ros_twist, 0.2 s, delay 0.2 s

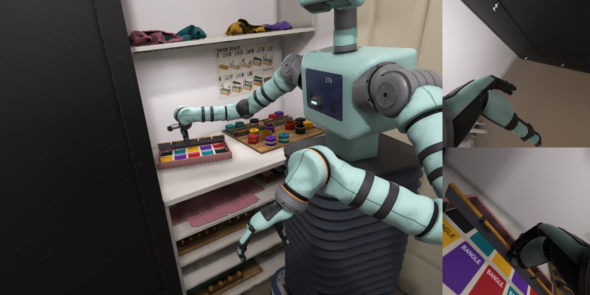R 481 -600 80, -6 -8 -100, -5 -100 8, 0, tips 13 33 105, 18 45 105, 4 46 105. L 417 309 162, 0 0 -100, -100 0 0, 81, tips 13 10 103, 18 -89 104, 3 -90 105. Base. Camera 575 722 590, -19 -90 -40, -97 24 -9

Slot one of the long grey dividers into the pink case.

right_twist: {linear: {x: 0.000, y: 0.001, z: -0.014}, angular: {x: 0.10, y: 0.02, z: -0.04}}
right_gripper: {position: 0.000}
right_thumb: {thumb_x: 0.000, thumb_y: 0.000, thumb_z: 0.000}
right_index: {index_x: 0.000, index_y: 0.000, index_z: 0.000}
right_middle: {middle_x: 0.000, middle_y: 0.000, middle_z: 0.000}
left_twist: {linear: {x: 0.000, y: 0.000, z: 0.000}, angular: {x: 0.00, y: 0.00, z: 0.00}}
left_gripper: {position: 0.081}
left_thumb: {thumb_x: 0.000, thumb_y: 0.000, thumb_z: 0.000}
left_index: {index_x: 0.000, index_y: 0.000, index_z: 0.000}
left_middle: {middle_x: 0.000, middle_y: 0.000, middle_z: 0.000}
cmd_vel: {linear: {x: 0.000, y: 0.000}, angular: {z: 0.00}}
